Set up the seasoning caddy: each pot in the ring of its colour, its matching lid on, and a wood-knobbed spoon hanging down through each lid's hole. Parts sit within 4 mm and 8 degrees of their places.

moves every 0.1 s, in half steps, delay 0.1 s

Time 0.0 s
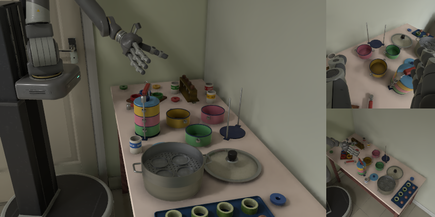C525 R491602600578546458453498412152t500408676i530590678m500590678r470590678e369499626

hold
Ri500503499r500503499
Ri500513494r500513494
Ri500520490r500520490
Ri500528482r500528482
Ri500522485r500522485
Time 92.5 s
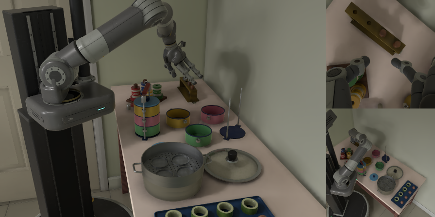C525 R528640654525593526573500432049t500463676i530620661m500535678r470624657e492545544

R562520500
R534520500i500503497
R511512501
Ri500503497
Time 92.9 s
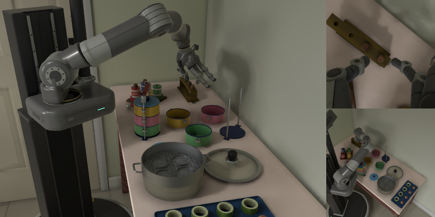C525 R540644654525593527573500432049t500463676i530619662m500535678r470624657e495550545

Ri500506495
hold
Ri500508493
Ri500503497
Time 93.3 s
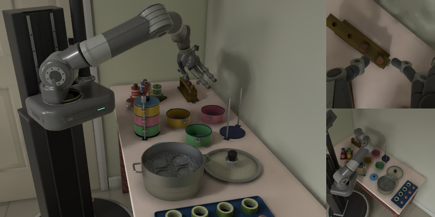C525 R540645654526593527573500432049t500463676i530621660m500535678r470624657e495550545

R500504500t500508500m500492500
R500512500t500511500m500489500
R500522500t500511500m500489500
R500532500t500511500m500488500
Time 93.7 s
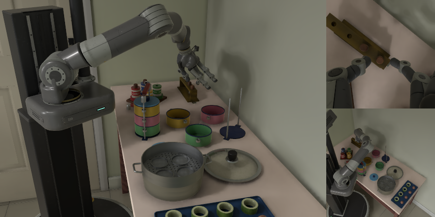C525 R540647654525593527573500432035t500470676i530624657m500528678r470624657e495552545

R500530500t500505500m500497500
R498520501t500503499i500498501m500495498r500498502
R499508498t500502500i500501500m500497500r500501500
R499502498t500504500
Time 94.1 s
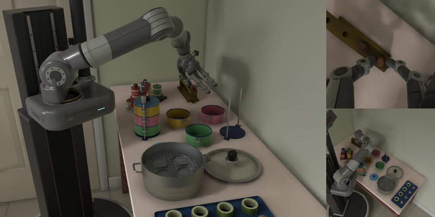C525 R540652654525593527573500432022t500476675i530624658m500521678r470624657e496554546

hold
Rt500501500i500500501m500498499r500499501
Rt500503498i500495505m500492496r500497502
Rt500506497i500493506m500486494r500493506
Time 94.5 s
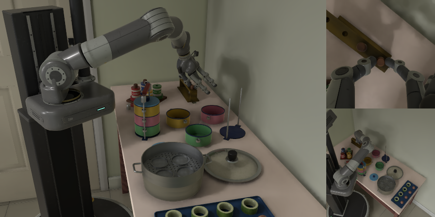C525 R540652654526593528573500432018t500478676i530625656m500520678r470624657e496554546

Rt500507497i500490508r500492507
Rt500508497i500491507m500488496r500492506
Ri500492506r500492506
R500492500i500492505r500492506
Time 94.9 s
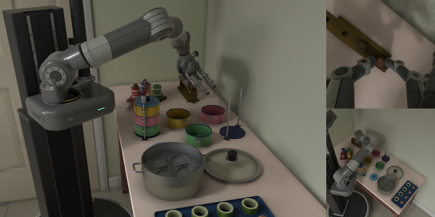C525 R540652654526593527573500432016t500478675i530616664m500518677r470617664e496554546

R500480500i500492505
R502466499i500492505
R500456500i500492505e495486491
R498450501
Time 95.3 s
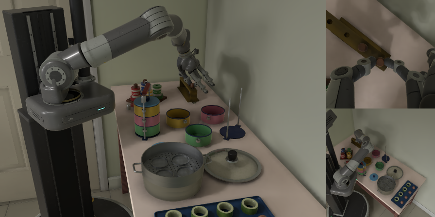C525 R540647654526593527573500432016t500478675i530605671m500518677r470608670e495551545

R499450498
R493450498
R481456495500496500500
R458464491500490500500
